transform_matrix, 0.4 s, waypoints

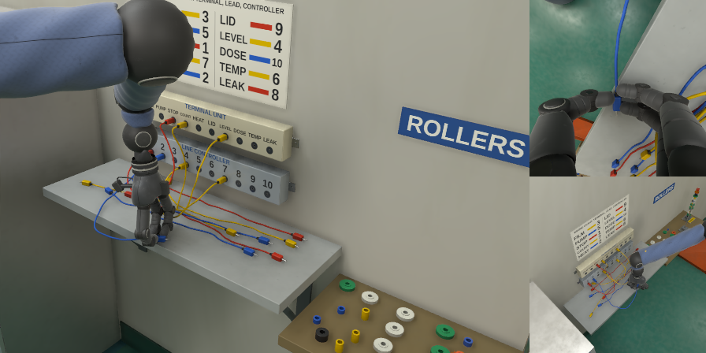R 763 -199 6, 3 -12 -99, 85 53 -4, 5, tips 0 -16 159, 15 7 160, -15 14 159. Base. Camera 162 -1105 697, 66 61 -43, 70 -72 5
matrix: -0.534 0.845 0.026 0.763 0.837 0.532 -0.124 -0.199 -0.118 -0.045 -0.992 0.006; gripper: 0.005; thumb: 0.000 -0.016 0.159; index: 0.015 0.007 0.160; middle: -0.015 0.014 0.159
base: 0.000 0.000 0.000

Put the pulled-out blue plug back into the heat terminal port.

matrix: -0.534 0.845 0.026 0.762 0.837 0.532 -0.124 -0.200 -0.118 -0.045 -0.992 0.030; gripper: 0.000; thumb: 0.000 -0.003 0.151; index: 0.015 -0.005 0.153; middle: -0.015 0.005 0.155
